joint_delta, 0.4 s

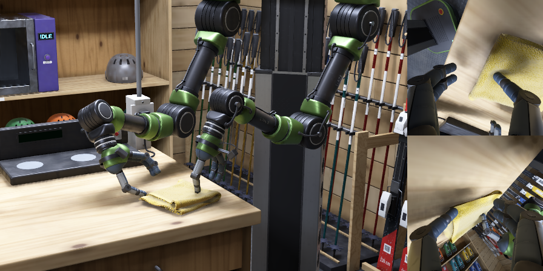R joints 22 30 79 32 -101 -162, 583 -289 938, -33 68 -65, -83 11 54, 64, tips 0 -41 145, 12 41 146, -12 41 146. L joints -36 26 93 -1 -86 -160, 527 -133 935, -19 -12 -98, 93 -34 -14, 66, tips 0 42 146, 12 -41 147, -12 -41 147. Torso joints 608. Camera 2268 364 1561, -93 -27 -26, -28 96 0

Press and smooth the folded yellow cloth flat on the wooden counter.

R500516472496509494503t500498500i500500500m500501500 L501500497500501500501i500501500m500500500
